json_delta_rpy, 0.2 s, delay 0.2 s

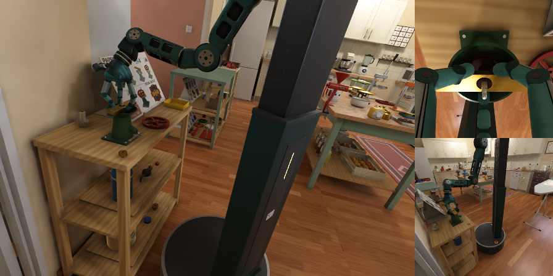R 392 302 136, 0 0 -100, 7 -100 0, 38, tips 0 -25 150, 21 12 150, -28 16 153. Base. Camera -400 632 438, 62 -65 -43, -67 -73 15

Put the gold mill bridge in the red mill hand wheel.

{"arm": {"position": {"x": 0.2, "y": -5.7, "z": 21.0}, "rotation": {"roll": 0.4, "pitch": -0.8, "yaw": 0.0}, "grip": 0.15}}
